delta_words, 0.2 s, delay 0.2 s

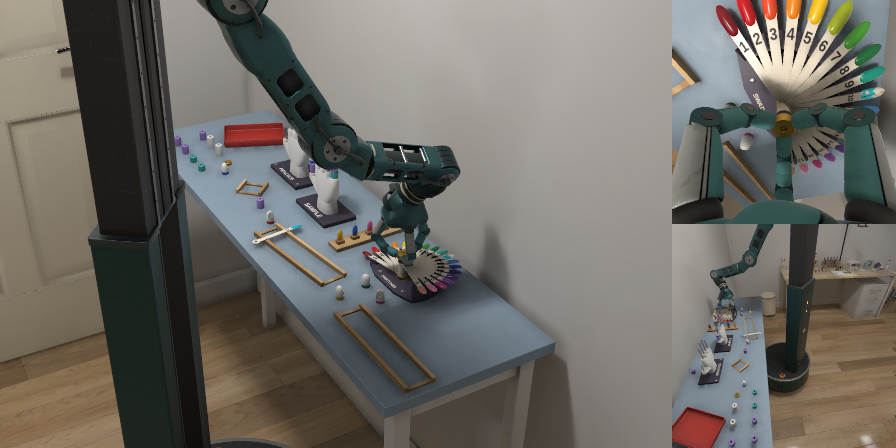R 136 1036 1625, 1 100 1, 94 -1 -34, 20, tips 0 -18 136, 16 9 136, -16 9 136. Base. Camera 1870, 0 50 86, 100 1 0

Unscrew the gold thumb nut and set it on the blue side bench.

R left 1 ccw 55 close 15t500508495i489494493m511493492 B500500500
